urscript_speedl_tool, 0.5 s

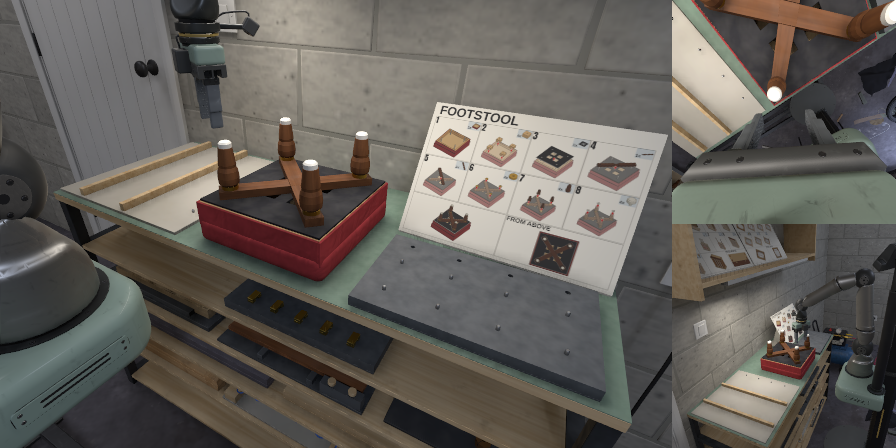R -223 185 695, 0 100 1, 51 0 -86, 60. Base. Camera 457, 1 51 86, 100 -2 0

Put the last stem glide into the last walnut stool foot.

speedl(in_tool([-0.088, 0.061, -0.038, 0.00, 0.00, 0.00]), a=5)
rq_move(114)
set_base([0.000, 0.000, 0.000])
